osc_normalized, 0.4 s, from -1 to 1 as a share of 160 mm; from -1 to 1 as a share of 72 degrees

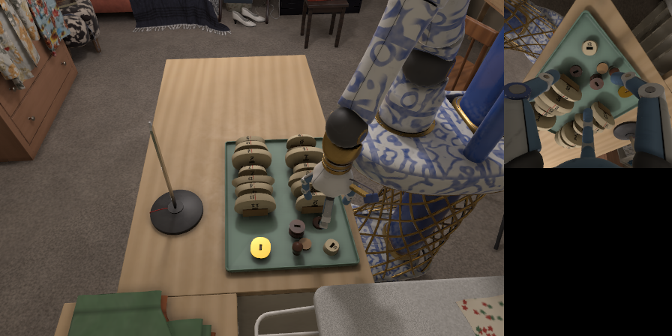R 323 239 148, -1 -1 -100, 97 23 -1, 83, tips 0 -55 147, 40 23 147, -40 23 147. Base. Camera 524 681 803, -4 -66 -75, -100 7 0

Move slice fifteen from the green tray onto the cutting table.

[-0.163, 0.188, -0.384, -0.001, -0.003, -0.265, 0.17, 0.000, 0.082, 0.000, -0.035, -0.019, 0.001, 0.035, -0.019, 0.001, 0.000, 0.000, 0.000]
